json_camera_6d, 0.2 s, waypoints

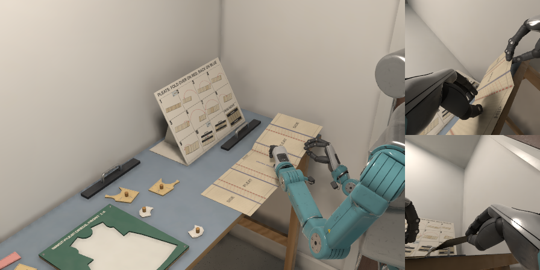R 401 51 1881, -88 -21 43, 21 -98 -5, 0, tips 10 41 122, 20 46 121, 5 61 126. L 272 95 1828, -13 24 96, 13 97 -22, 23, tips 14 -28 124, 21 -66 126, 4 -66 125. Base. Camera 1056, 0 -86 -52
{"right": {"position": [0.401, 0.051, 1.881], "rotation": [-0.430, -0.047, -0.902, 0.211, -0.976, -0.050], "gripper": 0.000, "thumb": [0.010, 0.041, 0.122], "index": [0.020, 0.046, 0.121], "middle": [0.005, 0.061, 0.126]}, "left": {"position": [0.272, 0.095, 1.828], "rotation": [0.983, -0.095, 0.159, 0.130, 0.966, -0.223], "gripper": 0.023, "thumb": [0.014, -0.028, 0.124], "index": [0.021, -0.066, 0.126], "middle": [0.004, -0.066, 0.125]}, "base": [0.000, 0.000, 0.000]}

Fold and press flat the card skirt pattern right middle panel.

{"right": {"position": [0.390, 0.049, 1.865], "rotation": [-0.468, 0.107, -0.877, 0.118, -0.976, -0.182], "gripper": 0.000, "thumb": [0.022, 0.068, 0.108], "index": [0.020, 0.036, 0.116], "middle": [0.005, 0.044, 0.118]}, "left": {"position": [0.272, 0.107, 1.833], "rotation": [0.983, -0.096, 0.159, 0.133, 0.961, -0.243], "gripper": 0.048, "thumb": [0.016, -0.002, 0.126], "index": [0.021, -0.065, 0.126], "middle": [0.004, -0.066, 0.125]}, "base": [0.000, 0.000, 0.000]}
